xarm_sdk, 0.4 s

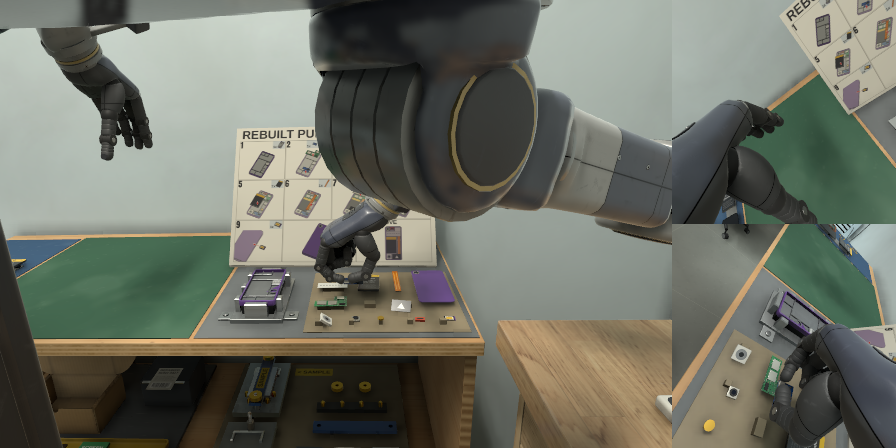R 465 -145 45, 2 1 -100, 8 100 1, 0, tips 18 36 106, 19 55 108, 6 45 64, -10 42 57, -22 42 52. L 489 189 271, 0 0 -100, -100 0 0, 96, tips 15 12 123, 21 -106 124, 4 -106 125, -13 -107 122, -28 -104 102. Base. Camera -192 -174 362, 95 6 -31, 5 -100 -3
right.set_servo_cartesian([465.0, -145.5, 44.6, 179.2, 1.3, 175.6])
right.set_gripper_position(0)
right.move_thumb(17.5, 35.8, 105.9)
right.move_index(19.1, 55.1, 107.7)
right.move_middle(6.5, 44.5, 63.9)
right.move_ring(-10.5, 41.7, 56.9)
right.move_little(-22.0, 41.6, 51.5)
left.set_servo_cartesian([489.4, 189.4, 271.3, 179.9, 0.1, -90.0])
left.set_gripper_position(850)
left.move_thumb(15.1, 12.0, 123.1)
left.move_index(21.1, -105.7, 124.2)
left.move_middle(4.0, -106.2, 125.3)
left.move_ring(-12.5, -106.9, 121.6)
left.move_little(-28.1, -104.4, 102.2)
base.move(0.0, 0.0, 0.0)

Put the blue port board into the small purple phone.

right.set_servo_cartesian([451.4, -51.5, 48.9, 177.4, 3.6, 176.1])
right.move_thumb(17.8, 39.2, 104.2)
right.move_index(19.0, 51.5, 105.8)
right.move_middle(6.5, 44.6, 64.0)
right.move_ring(-10.7, 41.9, 56.8)
right.move_little(-21.4, 41.1, 51.7)
left.set_servo_cartesian([489.6, 190.0, 271.1, 179.9, 0.1, -90.0])
base.move(0.0, -0.1, 0.0)
